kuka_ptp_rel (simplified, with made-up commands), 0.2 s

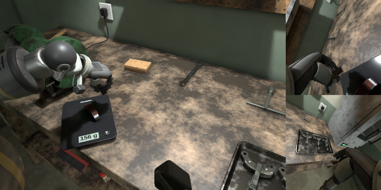R joints 135 18 -89 125 -106 96 -74, 520 47 215, 0 0 -100, 100 0 0, 81, tips 13 -10 103, 18 89 104, 3 90 105, -11 90 102, -24 88 86. L joints -41 45 77 131 51 -74 14, 350 581 104, -13 31 -94, -92 -40 0, 14, tips 13 -26 104, 20 -53 105, 5 -52 105, -8 -35 52, -18 -34 47. Torso joints 163. Camera 400 34 497, 12 77 -63, 98 -19 -5

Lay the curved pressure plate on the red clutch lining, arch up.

R: PTP_REL {A1 0.12, A2 -0.06, A3 0.08, A4 -0.12, A5 0.07, A6 0.05, A7 -0.09}
L: PTP_REL {A1 -1.12, A2 -4.67, A3 -0.54, A4 7.60, A5 -3.82, A6 -3.18, A7 4.98}
L: GRIP(0.0)
